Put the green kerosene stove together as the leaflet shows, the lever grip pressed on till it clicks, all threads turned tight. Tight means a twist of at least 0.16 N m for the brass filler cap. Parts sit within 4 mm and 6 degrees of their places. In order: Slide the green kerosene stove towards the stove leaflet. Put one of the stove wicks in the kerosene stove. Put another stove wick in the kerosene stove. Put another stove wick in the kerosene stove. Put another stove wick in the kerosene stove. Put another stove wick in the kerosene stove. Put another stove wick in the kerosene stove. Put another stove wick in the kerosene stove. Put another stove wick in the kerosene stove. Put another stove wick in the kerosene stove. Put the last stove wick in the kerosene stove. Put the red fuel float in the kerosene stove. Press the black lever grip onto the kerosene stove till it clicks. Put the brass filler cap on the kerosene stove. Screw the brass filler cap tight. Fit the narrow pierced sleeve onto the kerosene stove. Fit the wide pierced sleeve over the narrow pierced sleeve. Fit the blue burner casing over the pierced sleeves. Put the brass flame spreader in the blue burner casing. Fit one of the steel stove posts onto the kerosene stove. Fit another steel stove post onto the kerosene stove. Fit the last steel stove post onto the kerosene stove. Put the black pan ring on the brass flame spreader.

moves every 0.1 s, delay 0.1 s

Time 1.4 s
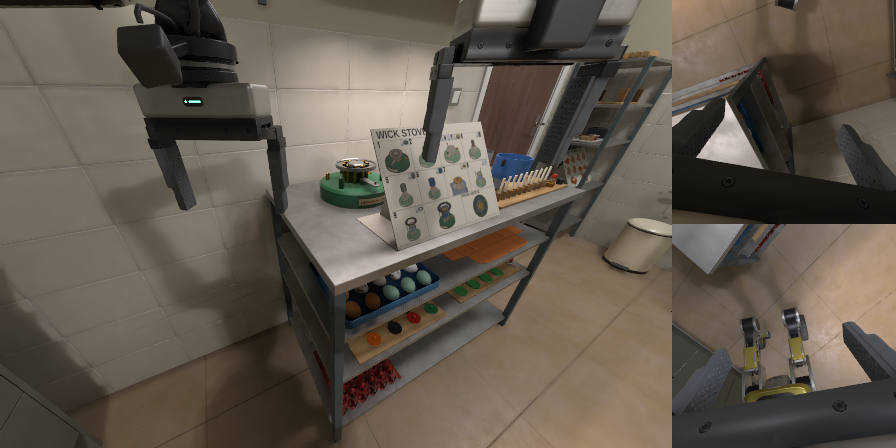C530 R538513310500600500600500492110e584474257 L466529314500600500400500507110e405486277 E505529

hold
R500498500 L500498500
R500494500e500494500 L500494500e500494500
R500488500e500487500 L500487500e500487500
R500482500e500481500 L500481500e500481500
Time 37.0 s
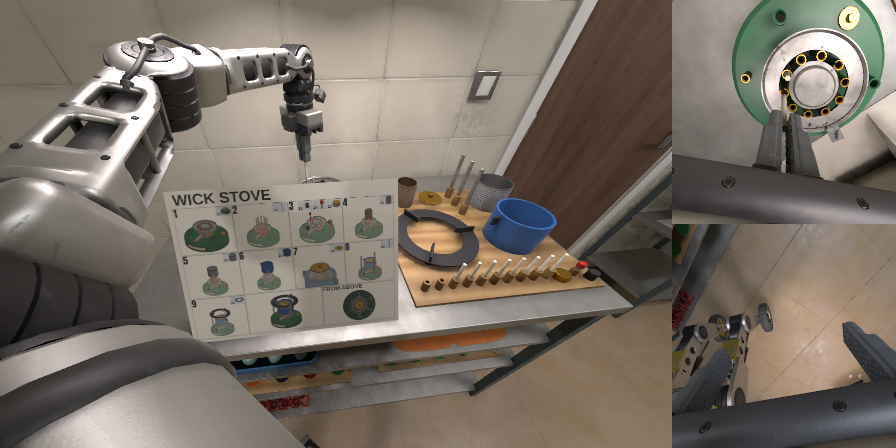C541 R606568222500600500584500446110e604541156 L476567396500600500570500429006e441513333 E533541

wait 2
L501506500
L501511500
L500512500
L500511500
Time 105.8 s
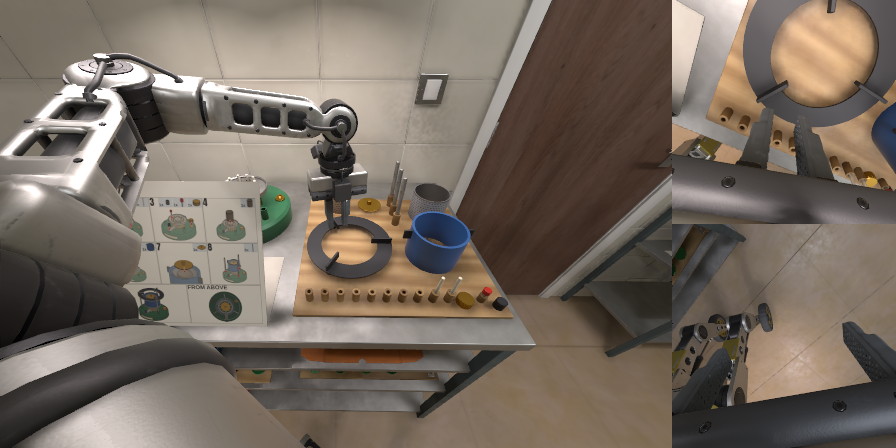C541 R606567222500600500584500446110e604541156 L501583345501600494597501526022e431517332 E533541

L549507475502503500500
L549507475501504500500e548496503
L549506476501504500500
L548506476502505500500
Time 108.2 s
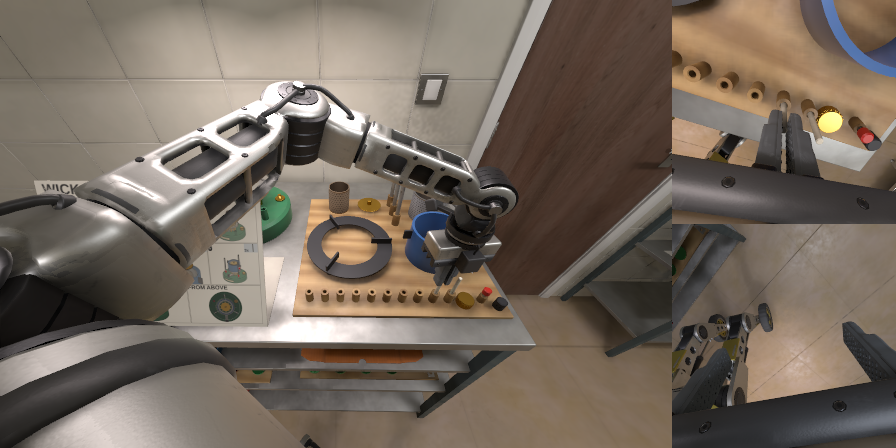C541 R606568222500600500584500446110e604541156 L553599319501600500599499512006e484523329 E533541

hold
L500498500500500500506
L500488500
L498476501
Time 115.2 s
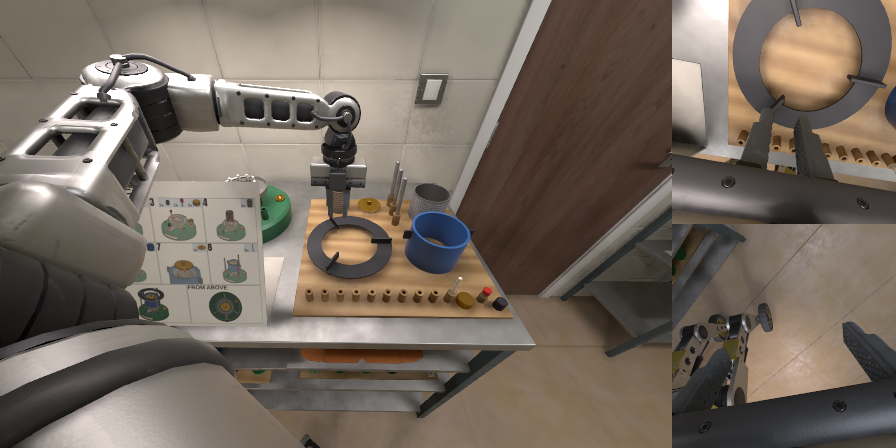C541 R606568222500600500584500446110e604541156 L501582353499600492600501494022e435517333 E533541

L548506474498503499500
L547506474498503500500e543498502
L547506473498504500500
L547506473498504500500
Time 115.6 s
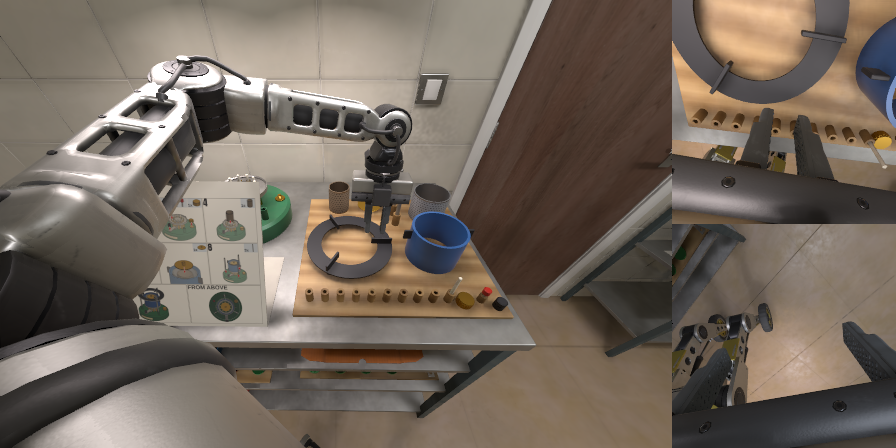C541 R606568222500600500584500446110e604541156 L522584341499599489599500489022e453517335 E533541

L548506473497504500500
L547506474497505500500
L547507474498505500500
L546507474498504500500
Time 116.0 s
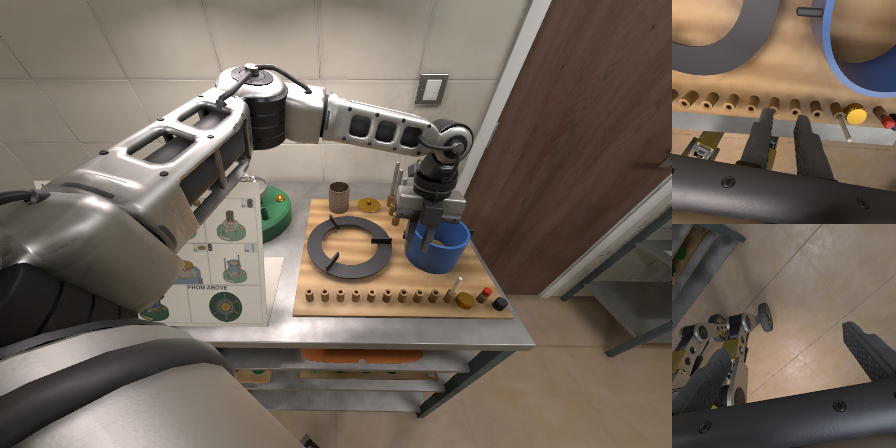C541 R606568222500600500584500446110e604541156 L542587330497599485599500483022e473520333 E533541

L540508477498503500500
L532508482
L521506489
L509503495
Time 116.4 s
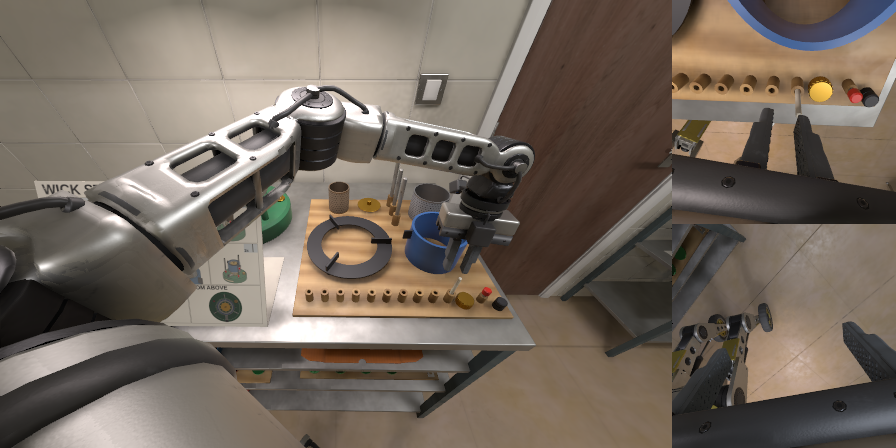C541 R606568222500600500584500446110e604541156 L559590320496598483598501478022e490524326 E533541

L502500500
hold
hold
L500500500
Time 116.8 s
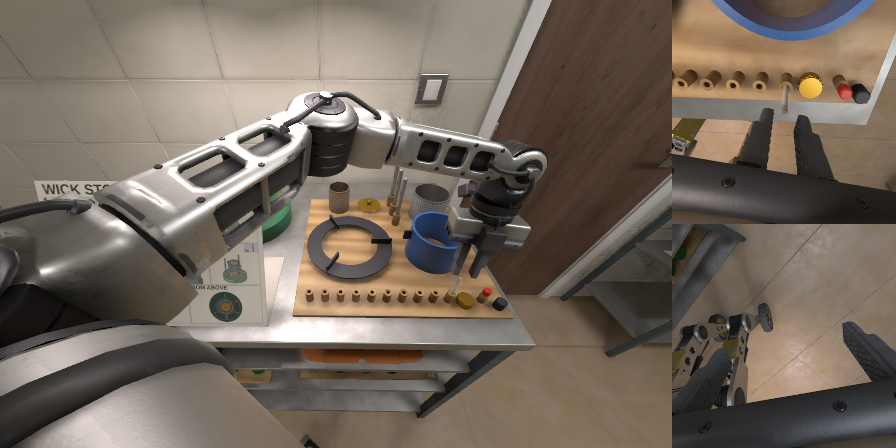C541 R606568222500600500584500446110e604541156 L562591319496598483598500478022e493525324 E533541

L500502500
L499508499
L499515499500501500500
L500517500
L500515500
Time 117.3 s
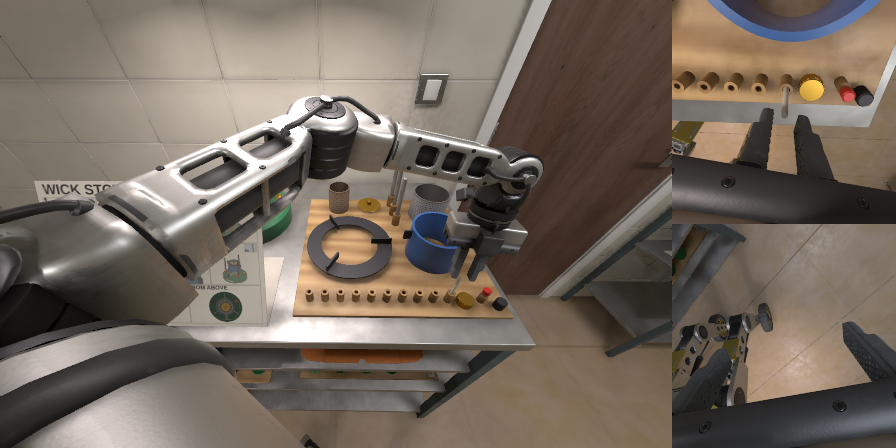C541 R606568222500600500584500446110e604541156 L562594319496598483598500478022e493526325 E533541

L500509500
hold
hold
L500500499501500500485
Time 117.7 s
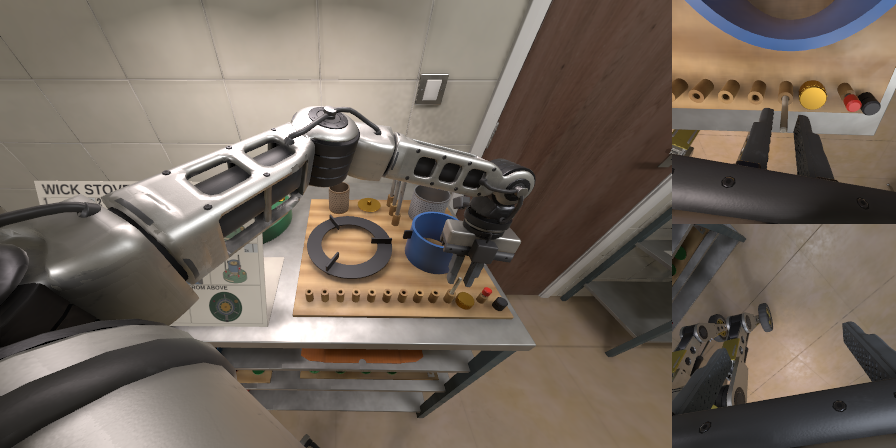C541 R606568222500600500584500446110e604541156 L562598319496598483597500478022e493529324 E533541

hold
hold
L500500501500500500497
hold
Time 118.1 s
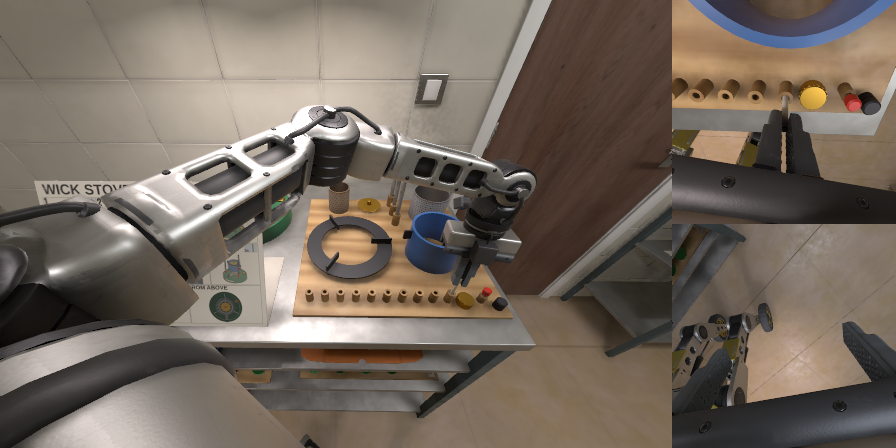C541 R606568222500600500584500446110e604541156 L562598319496599484597500478006e493528324 E533541

L500500500
L500498500500500500506
L500488500
L498476501
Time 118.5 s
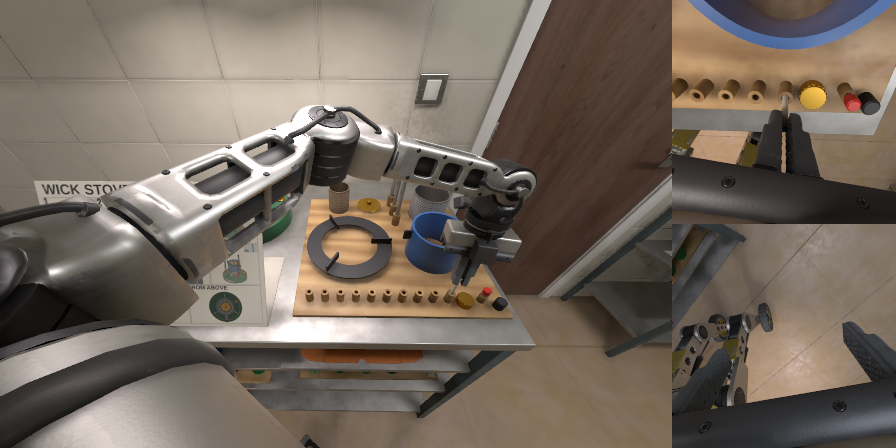C541 R606568222500600500584500446110e604541156 L562598319496599484597500478006e493528324 E533541

L492466504
L482463509500501500500
L469469515499504500500
L459480520499507500500
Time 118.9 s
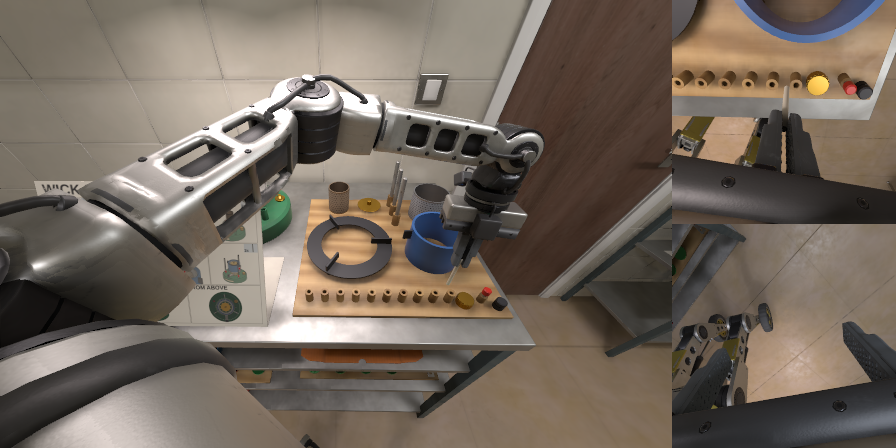C541 R606568222500600500584500446110e604541156 L556584322496599484597500476006e488521327 E533541

L454488523500509500500
L453491524500508501500
L453492524500508501500e458493509
L452493524500508501500e458493506
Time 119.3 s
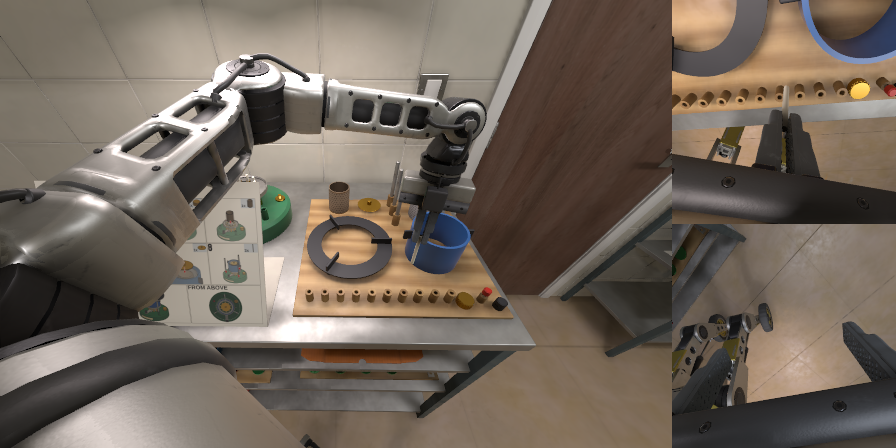C541 R606568222500600500584500446110e604541156 L537578331494599484594500465006e471517333 E533541

L453493524500508500500
L453493524500508500500
L453492524500508500500
L453493524500508501500
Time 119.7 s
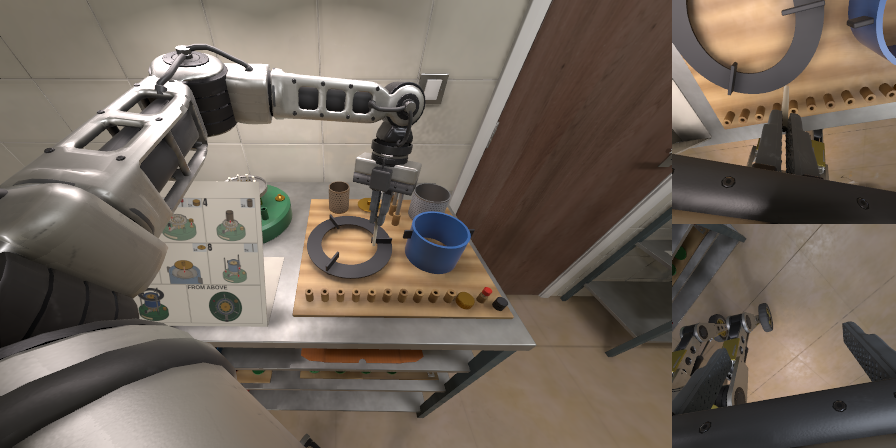C541 R606568222500600500584500446110e604541156 L517575341493599485589499454006e452515335 E533541

L453493524500508501500
L453493524500508501500
L453492523500507500500
L453492524500506500500e468500491
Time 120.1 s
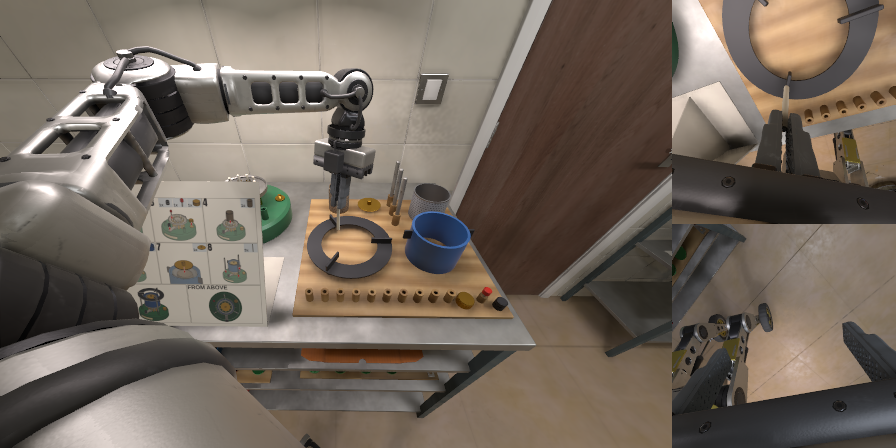C541 R606568222500600500584500446110e604541156 L494571353491599486582500443006e433517332 E533541

L453492524500506500500e471499490
L453493524500506501500
L453493524500506501500
L453493524500507501500
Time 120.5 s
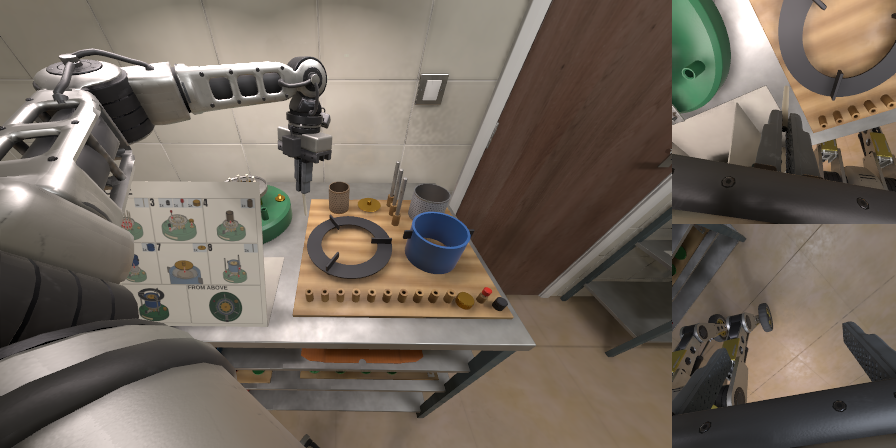C541 R606568222500600500584500446110e604541156 L476569362489599486578500437006e423517329 E533541

L452493524500508500500
L453493524500508500500
L453494524501509500500
L453495524501510501500
